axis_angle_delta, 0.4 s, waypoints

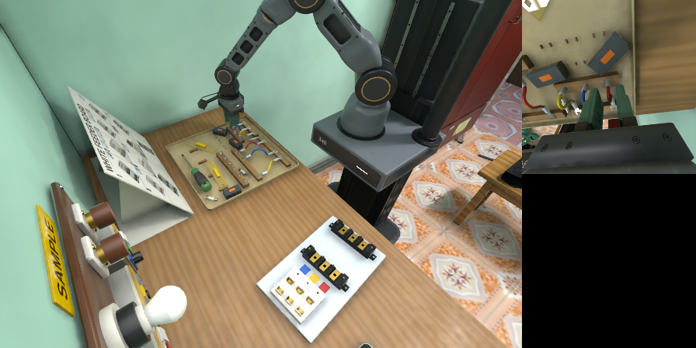R 362 -338 851, 0 0 -100, -2 -100 0, 22. Base. Camera 796 447 1484, -41 -56 -72, -81 58 0

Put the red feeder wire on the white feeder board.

position: 0.0 0.0 -0.6; rotation: -0.76 -0.65 -0.05 0.1; gripper: 1.6
base: 0.0 0.0 0.0
